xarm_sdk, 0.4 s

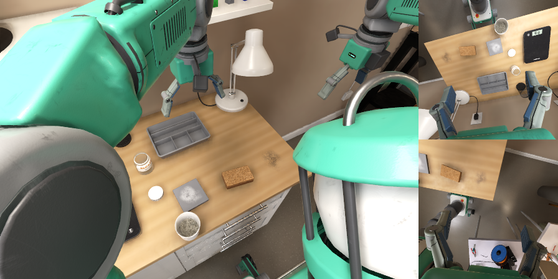R 380 -381 1286, 0 0 -100, 0 -100 0, 116. L 474 1 1315, 0 0 -100, 0 100 0, 116. Base. Camera 128 137 1655, 55 -28 -79, -45 -89 0
right.set_servo_cartesian([379.6, -381.2, 1285.9, 179.8, 0.1, -0.1])
right.set_gripper_position(850)
left.set_servo_cartesian([473.5, 1.1, 1315.5, -179.8, 0.0, -180.0])
left.set_gripper_position(850)
base.move(0.0, 0.0, 0.0)

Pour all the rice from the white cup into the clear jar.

right.set_servo_cartesian([380.4, -387.9, 1283.6, 180.0, 0.1, -0.1])
left.set_servo_cartesian([474.1, -5.8, 1314.6, -180.0, -0.1, -180.0])
base.move(-0.1, -1.6, 0.0)
